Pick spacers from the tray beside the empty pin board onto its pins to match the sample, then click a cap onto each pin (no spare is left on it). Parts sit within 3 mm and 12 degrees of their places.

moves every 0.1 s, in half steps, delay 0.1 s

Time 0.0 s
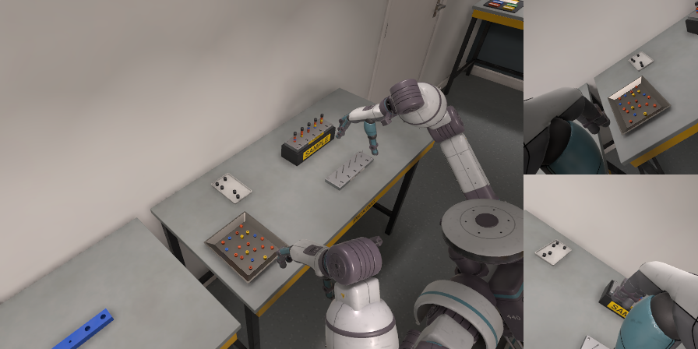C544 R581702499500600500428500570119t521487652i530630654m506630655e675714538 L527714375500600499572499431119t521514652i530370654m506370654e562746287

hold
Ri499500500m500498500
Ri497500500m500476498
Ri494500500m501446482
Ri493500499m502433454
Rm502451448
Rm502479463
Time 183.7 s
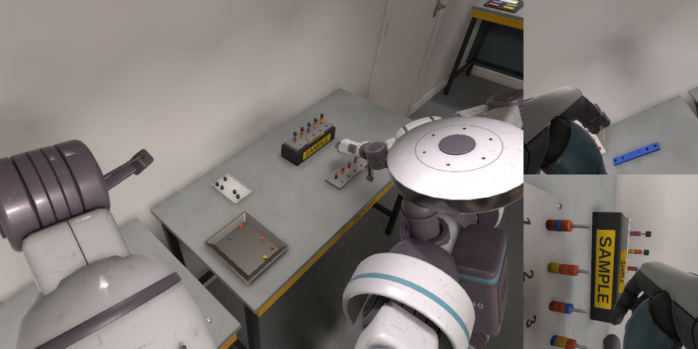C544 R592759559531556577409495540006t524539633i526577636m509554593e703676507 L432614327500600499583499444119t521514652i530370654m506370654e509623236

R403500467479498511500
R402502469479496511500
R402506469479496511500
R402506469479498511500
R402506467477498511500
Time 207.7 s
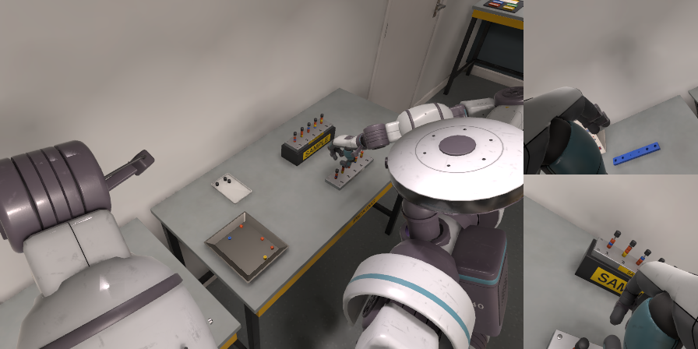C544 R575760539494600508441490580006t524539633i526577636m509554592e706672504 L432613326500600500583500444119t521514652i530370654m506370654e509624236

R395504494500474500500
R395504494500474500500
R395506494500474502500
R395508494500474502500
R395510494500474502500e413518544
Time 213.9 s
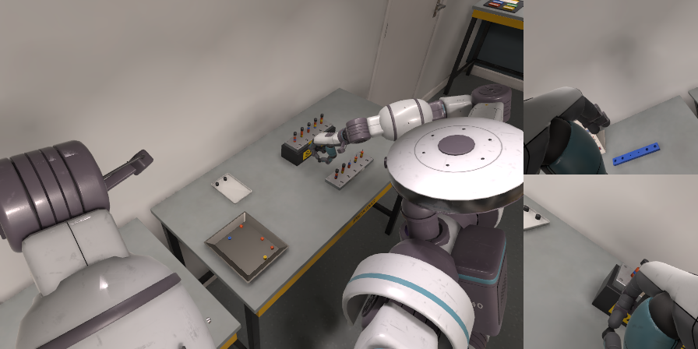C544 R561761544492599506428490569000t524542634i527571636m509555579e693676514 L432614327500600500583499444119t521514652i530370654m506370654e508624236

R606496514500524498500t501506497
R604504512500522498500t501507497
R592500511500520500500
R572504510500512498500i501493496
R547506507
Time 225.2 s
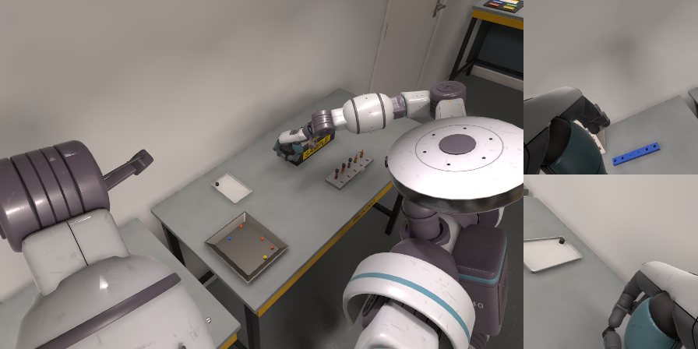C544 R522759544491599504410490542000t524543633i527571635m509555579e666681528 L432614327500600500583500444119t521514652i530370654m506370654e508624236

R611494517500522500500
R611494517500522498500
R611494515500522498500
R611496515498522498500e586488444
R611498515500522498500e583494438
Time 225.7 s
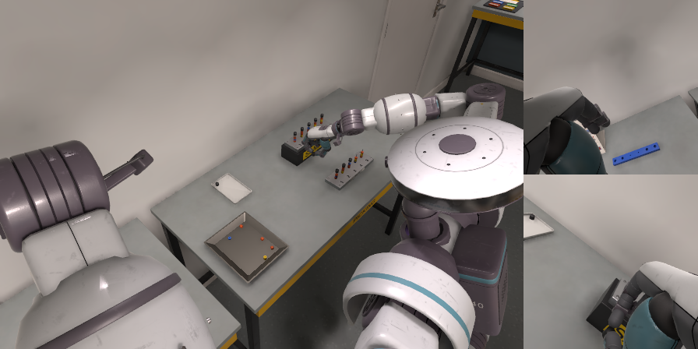C544 R555757549492599506422490562000t524543633i527571635m509555579e692676515 L432614327500600500583500444119t521514652i530370654m506370654e509624236

R609498515500522500500
R609500515500522500500
R611506517500522498500
R605510516500520498500e559488437
R594516515500516500500e553494439
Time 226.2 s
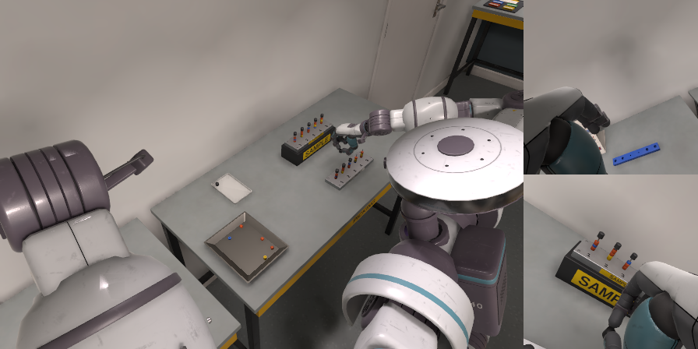C544 R585757554493599508437490577000t524543633i527571635m509555579e712672497 L432613327500600500583500444119t521514652i530370654m506370654e508624236

R568520510500510500500
R543524505
R517514504500502498500
R504506502
hold
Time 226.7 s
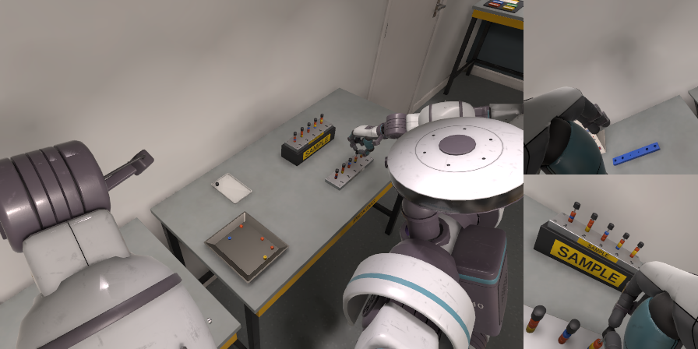C544 R601761556494599508443490582000t524543633i527571635m509555579e721671488 L432614327500600500583500444119t521514652i530370654m506370654e508624236

hold
R500504500
R500510500
R500514500
R500512500
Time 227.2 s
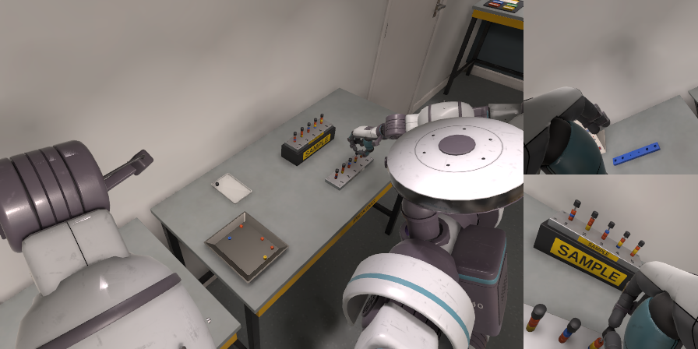C544 R601763556494600508444490582000t524543633i527571635m509555579e720671488 L432614327500600500583499444119t521514652i530370654m506370654e509623236

R500510500
R500510500
R500510500
R500510500
R500514500
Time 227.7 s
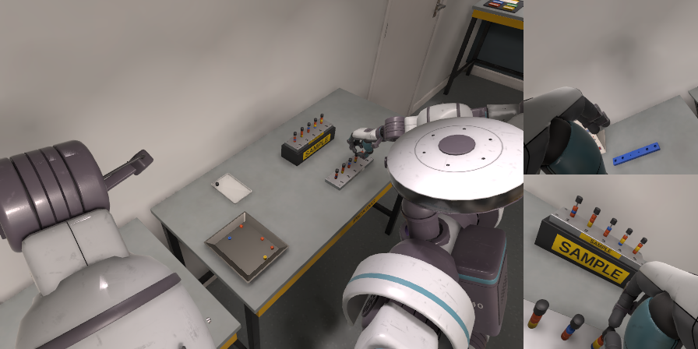C544 R601765556494599508443490582000t524543633i527572635m509555579e720672489 L432614327500600500583500444119t521514652i530370654m506370654e509623236

R500516500t500506498m500501500
hold
R500514500
hold
hold
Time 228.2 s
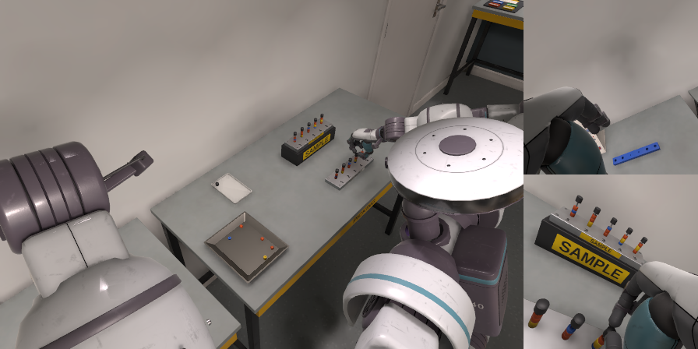C544 R601765556494599508444490582001t524543632i527572635m509556579e720672489 L432614326500600500583500444119t521514652i530370654m506370654e508624236

R500508500t501505499i501494497
R500502500t501504500i501495498
R500498500t501503500
R500496500
Rt501502499i501496498m500500501
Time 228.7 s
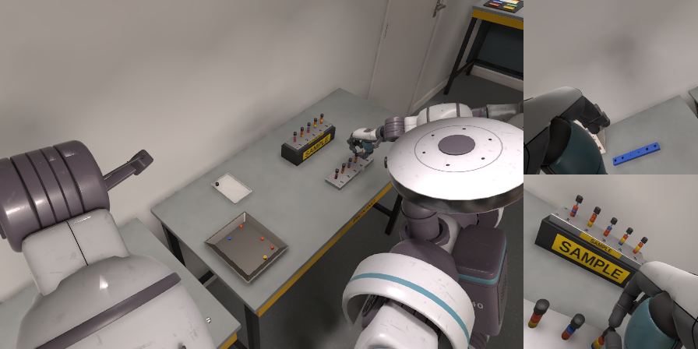C544 R601765556494600508443490582000t524543633i527572635m509556579e720671489 L432614327500600500583499444119t521514652i530370654m506370654e508624236

Rm500499502
Rt500502499i500497498m500499503
Rm500499503
Ri500498499
Rt500501500i500499500m500500499
Rt500499500i501500500
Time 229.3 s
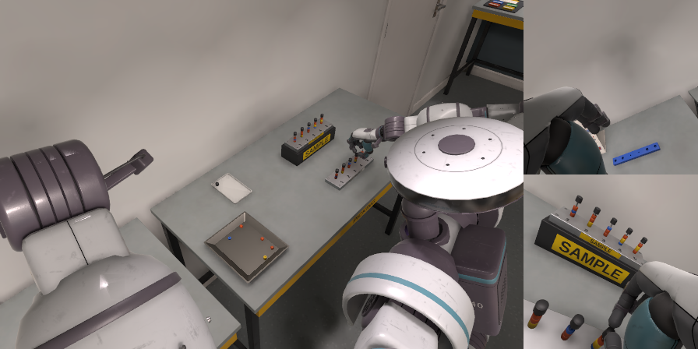C544 R601765556494600508443490582000t524542633i527571635m509555582e720671489 L432614327500600500583499444119t521514652i530370654m506370654e509623236

Ri500501500
Rt500498500i500502500
Rt500498500
Rt500496500i499505500m500500505
Rt500498500m500500507
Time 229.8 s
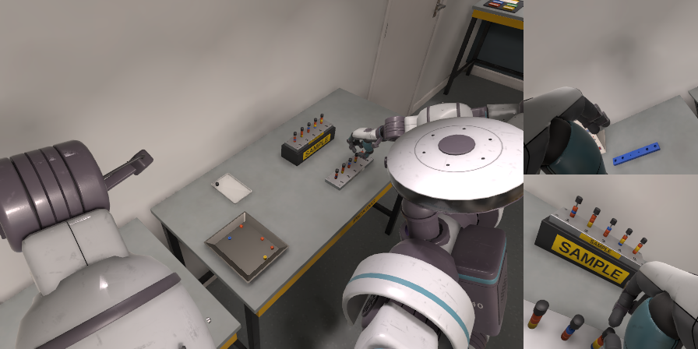C544 R601765556494600508444490582003t524541633i527573636m509555581e720671489 L432614327500600500583499444119t521514652i530370654m506370654e509623236

Rm500500508
Rm500500507
hold
Rm500500503
R500498500
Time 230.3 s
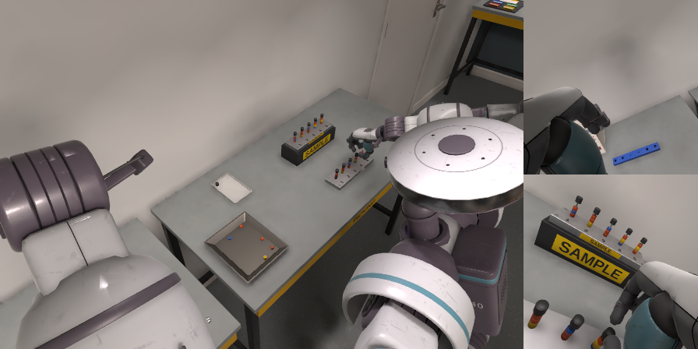C544 R601765556494600508444490582007t524539633i526577636m509554592e720671489 L432614327500600500583499444119t521514652i530370654m506370654e509624236

R498486500
R494474499
R471470495500496500500e493506509
R444474488500492500500
R418480485500486500500
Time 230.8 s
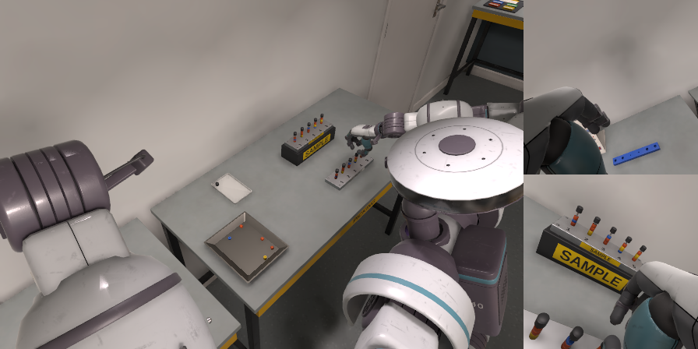C544 R597760555494599508442490581007t524539634i526577636m509554592e719671489 L432614327500600500583499444119t521514652i530370654m506370654e508624236

R404488485500480498500
R395492484500476500500
R395496482500476500500
R395498480500476500500
R395498480500476500500
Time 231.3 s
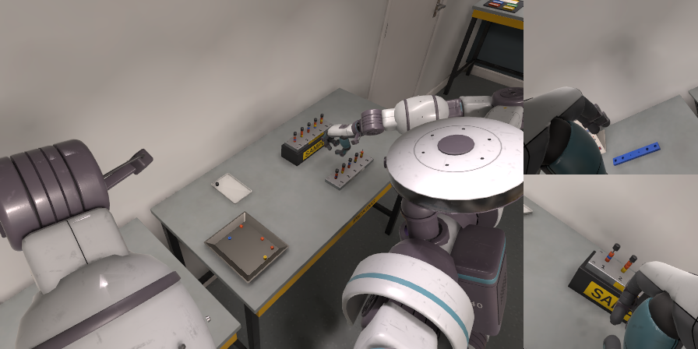C544 R571757551493600507427491568007t524539634i526577636m509554592e705674505 L431614327500600499583499444119t521514652i530370654m506370654e508623236

R395498482500476502500
R395502480500476502500
R395504482500474502500
R397504482500474500500
R397506482500476500500e413512544
